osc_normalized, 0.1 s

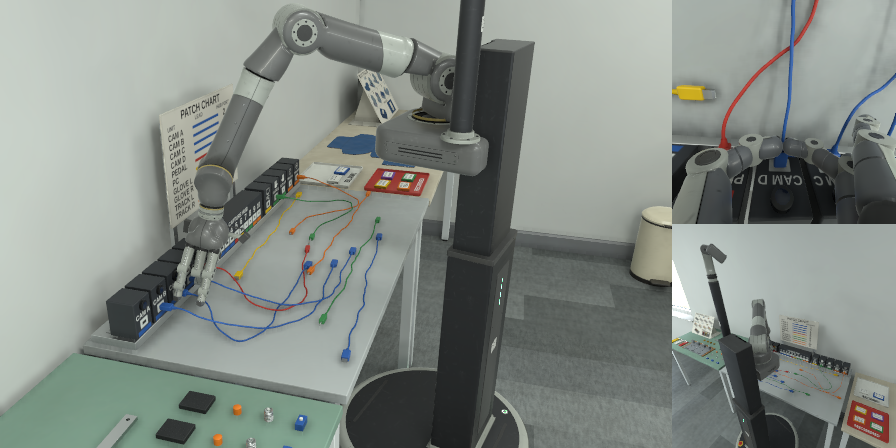R 477 458 50, 10 13 -99, -34 94 9, 0, tips 0 -14 158, 30 101 174, 0 9 160, -30 95 176. Base. Camera -506 1522 820, 45 -80 -40, -87 -50 1

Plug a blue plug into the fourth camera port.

[0.000, 0.000, 0.000, 0.000, 0.000, 0.000, 1.00, 0.000, 0.000, 0.000, 0.000, 0.000, 0.000, 0.000, 0.000, 0.000, 0.000, 0.000, 0.000, 0.000, 0.000, 0.000]
